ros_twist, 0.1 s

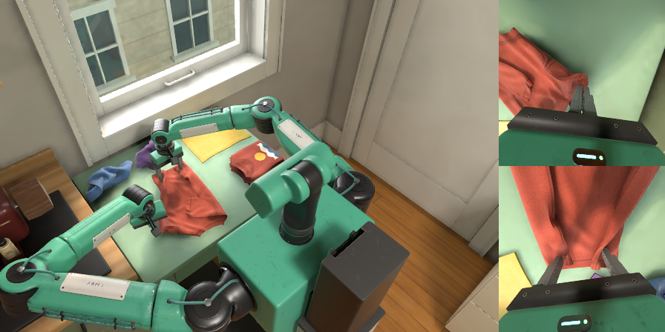R 704 -19 777, 0 0 -100, 1 100 0, 78. L 521 160 791, 14 -17 -98, 33 94 -12, 3. Base. Camera -249 412 1912, 51 -44 -74, -65 -76 1

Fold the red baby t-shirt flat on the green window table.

right_twist: {linear: {x: 0.000, y: 0.000, z: 0.000}, angular: {x: 0.00, y: 0.00, z: 0.00}}
right_gripper: {position: 0.078}
left_twist: {linear: {x: -0.001, y: -0.006, z: 0.000}, angular: {x: 0.00, y: 0.00, z: 0.00}}
left_gripper: {position: 0.000}
cmd_vel: {linear: {x: 0.000, y: 0.000}, angular: {z: 0.00}}
